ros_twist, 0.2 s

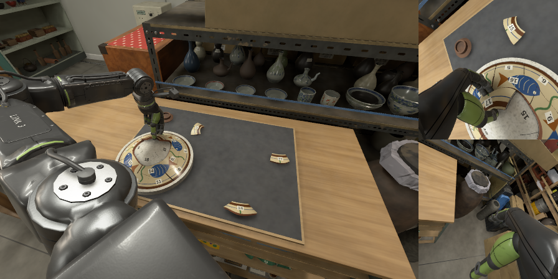R 332 -352 363, 0 0 -100, 100 0 0, 96, tips 15 -12 123, 21 106 124, 4 106 125, -13 107 122, -28 104 102. L 281 560 104, -38 -28 -88, -65 -60 47, 32, tips 14 -24 125, 23 -71 125, 6 -71 125, -10 -43 56, -22 -42 51. Base. Head 46 46. Camera 76 58 593, 49 50 -72, 71 -70 0

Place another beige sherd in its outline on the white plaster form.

right_twist: {linear: {x: 0.000, y: 0.000, z: 0.000}, angular: {x: 0.00, y: 0.00, z: 0.00}}
right_gripper: {position: 0.096}
right_thumb: {thumb_x: 0.000, thumb_y: 0.000, thumb_z: 0.000}
right_index: {index_x: 0.000, index_y: 0.000, index_z: 0.000}
right_middle: {middle_x: 0.000, middle_y: 0.000, middle_z: 0.000}
right_ring: {ring_x: 0.000, ring_y: 0.000, ring_z: 0.000}
right_little: {little_x: 0.000, little_y: 0.000, little_z: 0.000}
left_twist: {linear: {x: -0.001, y: 0.002, z: 0.004}, angular: {x: 0.00, y: 0.00, z: 0.00}}
left_gripper: {position: 0.038}
left_thumb: {thumb_x: 0.000, thumb_y: 0.029, thumb_z: 0.001}
left_index: {index_x: 0.001, index_y: -0.027, index_z: 0.001}
left_middle: {middle_x: 0.000, middle_y: -0.028, middle_z: 0.001}
left_ring: {ring_x: 0.000, ring_y: 0.000, ring_z: 0.000}
left_little: {little_x: 0.000, little_y: 0.000, little_z: 0.000}
cmd_vel: {linear: {x: 0.000, y: 0.000}, angular: {z: 0.00}}
head: {pan: 0.00, tilt: 0.00}
